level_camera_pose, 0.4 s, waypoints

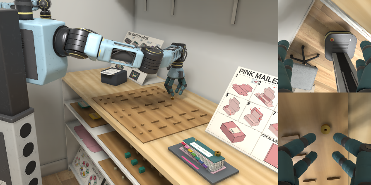R 204 484 1271, 1 100 -3, 91 1 41, 27, tips 19 -22 131, 19 22 131, -19 21 131, -19 -21 131. L -501 301 1466, 0 100 0, 92 0 -39, 112, tips 19 66 131, 19 -66 131, -19 -66 131, -19 66 131. Base. Camera 538, 1 36 93, 100 -4 0
R551621568501600497591501541027t500500500i500500500m500500500r500500500 L375575617500600500592500461112t500500500i500500500m500500500r500500500 B500500500

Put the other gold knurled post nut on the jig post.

R551630568501600497591500541027i500501499m500500499r500500499
